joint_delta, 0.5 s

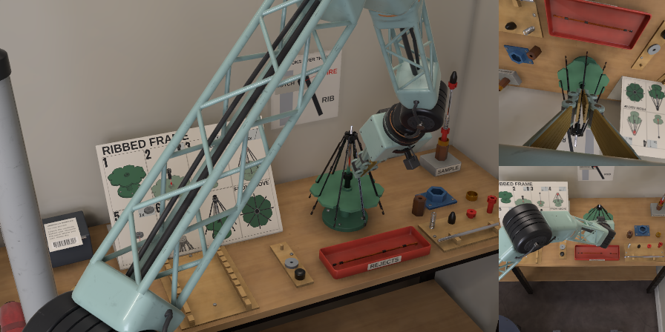R joints -29 50 96 71 34 -122, 749 612 188, 0 61 -79, -100 -1 -1, 3. Torso joints 162. Camera 8 -562 1036, 31 80 -52, 93 -37 -1

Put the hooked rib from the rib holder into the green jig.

R500502502505498493515
